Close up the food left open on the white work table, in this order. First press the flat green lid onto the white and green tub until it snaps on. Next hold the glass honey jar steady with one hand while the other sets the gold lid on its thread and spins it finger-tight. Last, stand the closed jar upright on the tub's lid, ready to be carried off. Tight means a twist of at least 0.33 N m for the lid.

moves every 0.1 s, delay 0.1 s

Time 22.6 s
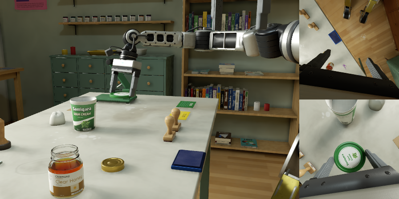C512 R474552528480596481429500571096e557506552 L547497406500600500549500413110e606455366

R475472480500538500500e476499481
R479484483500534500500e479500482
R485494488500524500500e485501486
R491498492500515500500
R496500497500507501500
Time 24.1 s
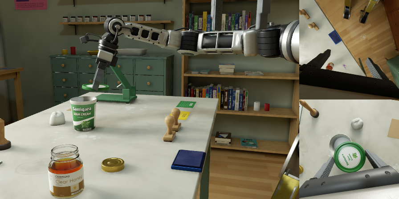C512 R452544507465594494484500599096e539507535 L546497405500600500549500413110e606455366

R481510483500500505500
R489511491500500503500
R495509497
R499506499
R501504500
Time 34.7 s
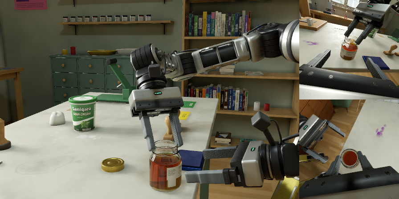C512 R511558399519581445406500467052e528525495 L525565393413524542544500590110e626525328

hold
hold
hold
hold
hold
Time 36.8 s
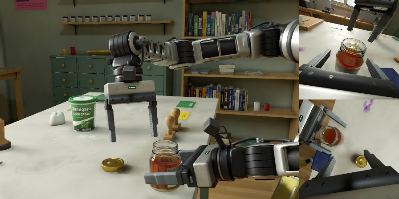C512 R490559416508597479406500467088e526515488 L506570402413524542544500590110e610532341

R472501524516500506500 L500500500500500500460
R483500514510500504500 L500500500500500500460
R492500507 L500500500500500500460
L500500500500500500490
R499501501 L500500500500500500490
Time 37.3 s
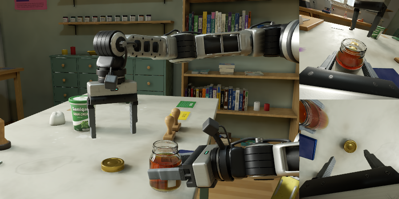C512 R480559425500600500406500467088e526509480 L506570403413524542544500590069e610532341

L500500500500500500490
hold
hold
R500507499
R500515498
R499526497
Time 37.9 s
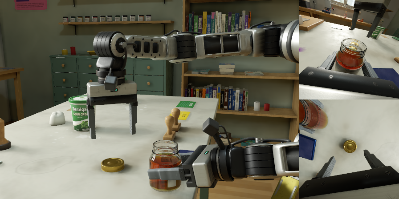C512 R480561425500600500406500467088e526510480 L506570403413524542544500590069e610532341

R499533496
R500534497
R500528498
R499519499
R500510499
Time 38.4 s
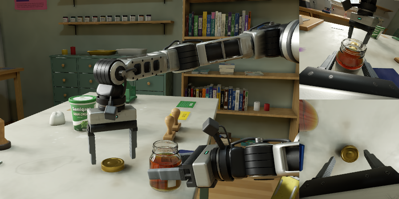C512 R479577424500600500405500467088e528517477 L506570403413524542544500590069e610532341

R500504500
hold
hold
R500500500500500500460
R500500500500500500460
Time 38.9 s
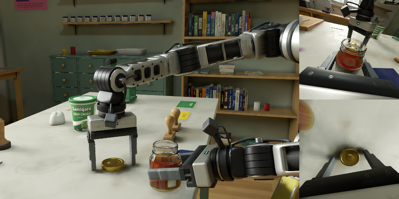C512 R479579423500600500406500467088e528518476 L506570403413524542544500590069e610532341

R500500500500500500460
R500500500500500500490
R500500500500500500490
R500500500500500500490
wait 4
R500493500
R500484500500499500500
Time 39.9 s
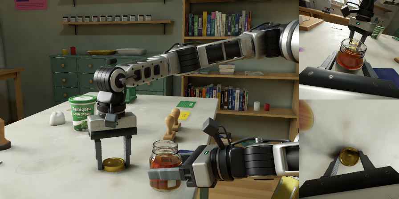C512 R479579423500600500406500467058e528518476 L506570403413524542544500590069e610532341

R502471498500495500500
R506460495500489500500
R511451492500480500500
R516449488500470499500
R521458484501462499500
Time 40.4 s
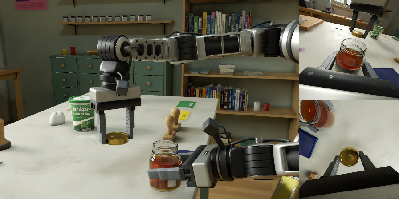C512 R483559421500600499416499445059e526510479 L506570403413524542544500590069e610532341

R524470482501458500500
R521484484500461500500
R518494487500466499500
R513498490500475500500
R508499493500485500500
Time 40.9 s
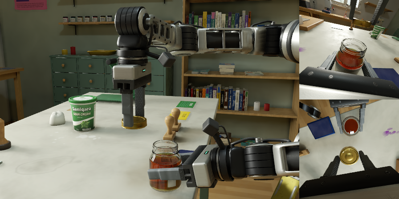C512 R494547412500600500472500404059e527504476 L506570403413524542544500590069e610532341

R504500497500493500500
hold
hold
hold
R504502497500500499500
R510503492499500497500
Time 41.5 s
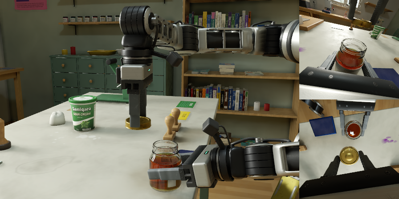C512 R496547411500600500482500402058e527504475 L506570403413524542544500590069e610532341

R519504485499500495500
R525506480499500494500
R524508481499500495500
R520510485499500496500
R512510491
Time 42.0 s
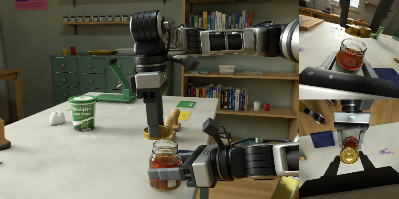C512 R507551403509600499482500402058e528506470 L506570403413524542544500590069e609532341

R505509496500500499500
R502508500
R500507501
R499506500
R500507501
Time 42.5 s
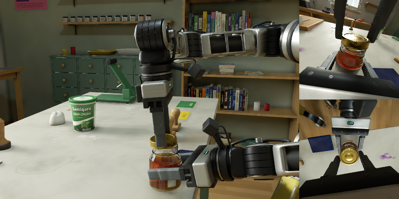C512 R509554401510599498482499402058e528509469 L506570403413524542544500590069e610532341

R501507501
R502508501
R503508500
R504508500
R503509501502500502500
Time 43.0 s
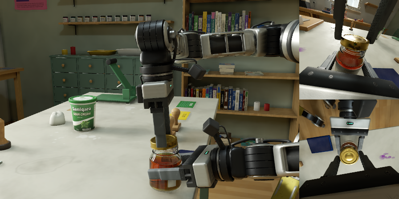C512 R510555400510599497481499402058e528509470 L506570403413524542544500590069e610532341

R500507501501500505500
R499508502502500506500
R499508502503500506500
hold
R499508502502500501500
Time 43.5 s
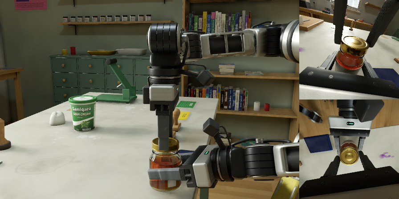C512 R510556400501600498482498402058e528509471 L506570403413524542544500590069e610533341

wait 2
R499504501
R498501501
R498500501
R498500500
R499501500
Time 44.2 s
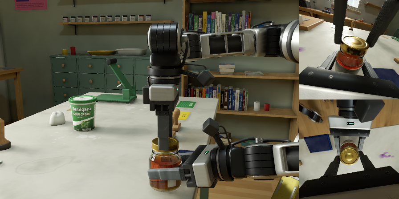C512 R510556400501600499482499402058e528509470 L506570403413524542544499590069e610532341

R500501500 L500500500499500500500
R501501500
R502501500
R502501501
R502501502 L500500500
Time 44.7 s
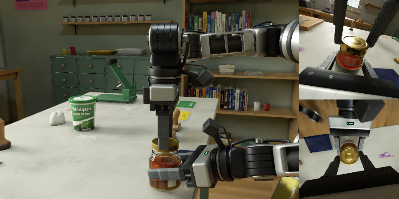C512 R510556400500600499482499402058e528509470 L506570403413524543544499590069e610532341

hold
R501501503
R500501504
R499501504502500500500
R498501503
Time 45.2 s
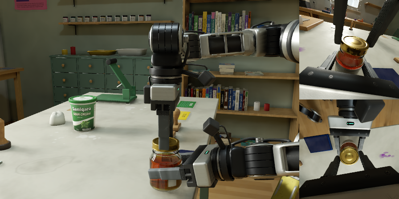C512 R511556401500600498482498402058e528509472 L506570403413524543544500590069e609532341

hold
R497501502
R496501502
R496501501
R496501500
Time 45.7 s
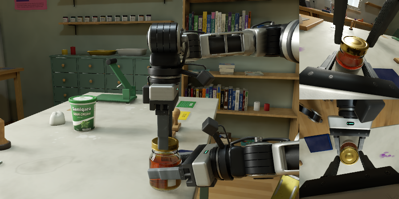C512 R510556401501600498482499402058e528509471 L506570403413524543544499590069e609531341

R497501499
hold
R499502499
hold
R500502499
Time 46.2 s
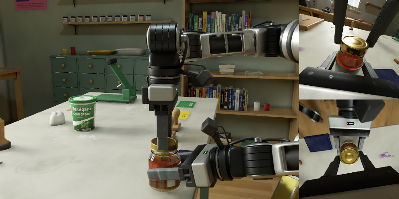C512 R510556400501600499482499402058e528509470 L505570403413524542543499590069e609532341

R501502499
R501502500
R501502501
R501502502
R500502502
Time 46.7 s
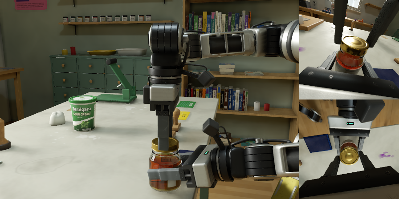C512 R510556400500600499482499402058e528509470 L506570402413524542543499590069e610532341

R500503502
R499504502
R499506502
R499507502
hold
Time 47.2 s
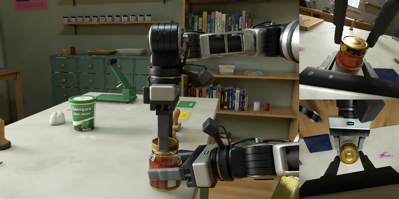C512 R510556400500600498482498402058e528509471 L506570403413524542543499590069e610532341

hold
R500500500500500500500
hold
hold
hold
R500500500500500500500
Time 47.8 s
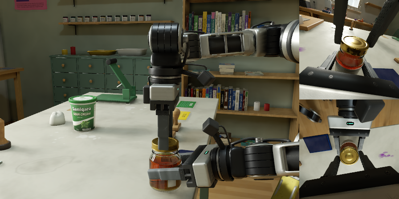C512 R510556400500600497481497402058e528509471 L506570403413524542544500590069e610532341

hold
hold
hold
R500500500500500500516
hold
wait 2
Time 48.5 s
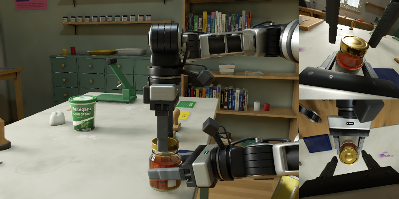C512 R510556400500600497481497402074e528509471 L506570403413524542544500590069e609532341

R500501500501499500500
R500503501503494500500
R500505501502487500500
R500503501501477500500
R500501501500468500500
R501499499500464500500
